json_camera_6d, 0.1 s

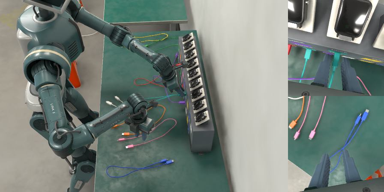R -13 161 1581, 6 65 76, 84 38 -39, 24. L 177 -19 1820, 50 59 64, 4 72 -69, 20. Base. Camera 1427, -2 -69 -72
{"right": {"position": [-0.013, 0.161, 1.581], "rotation": [0.539, -0.661, 0.522, 0.840, 0.377, -0.390], "gripper": 0.024}, "left": {"position": [0.177, -0.019, 1.820], "rotation": [0.866, -0.370, -0.335, 0.039, 0.719, -0.694], "gripper": 0.020}, "base": [0.000, 0.000, 0.000]}

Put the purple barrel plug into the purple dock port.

{"right": {"position": [-0.013, 0.161, 1.581], "rotation": [0.539, -0.661, 0.522, 0.840, 0.377, -0.389], "gripper": 0.024}, "left": {"position": [0.165, -0.042, 1.812], "rotation": [0.866, -0.371, -0.336, 0.039, 0.718, -0.695], "gripper": 0.020}, "base": [0.000, 0.000, 0.000]}
